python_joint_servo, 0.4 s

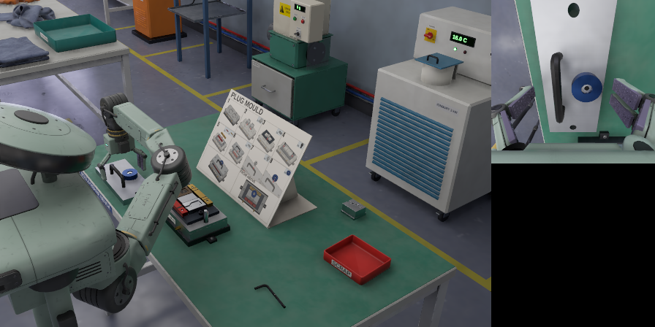R joints -29 108 -91 66 -73 96 7, 501 557 40, 0 0 -100, 100 -1 0, 120. Torso joints 505. Base. Camera -38 -960 984, 48 72 -50, 83 -56 0
arm.servo_j([-0.512, 1.887, -1.587, 1.156, -1.275, 1.679, 0.119])
arm.gripper.move(0.120)
torso.move(0.505)
base.move(0.000, 0.000, 0.000)

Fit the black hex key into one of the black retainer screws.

arm.servo_j([-0.380, 1.965, -1.504, 1.316, -1.203, 1.723, 0.182])
arm.gripper.move(0.075)
